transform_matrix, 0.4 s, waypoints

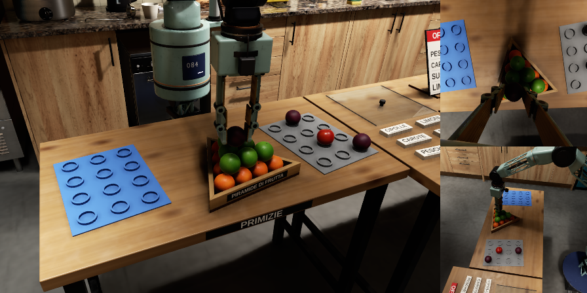R 937 -335 159, 0 -1 -100, 35 94 -1, 51. Base. Camera 1545 -789 591, -70 47 -53, 55 84 2
matrix: -0.939 0.345 -0.001 0.937 0.345 0.939 -0.012 -0.335 -0.004 -0.012 -1.000 0.159; gripper: 0.051
base: 0.000 0.000 0.000

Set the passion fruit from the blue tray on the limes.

matrix: -0.939 0.344 0.000 0.937 0.344 0.939 -0.001 -0.333 -0.001 0.000 -1.000 0.157; gripper: 0.049
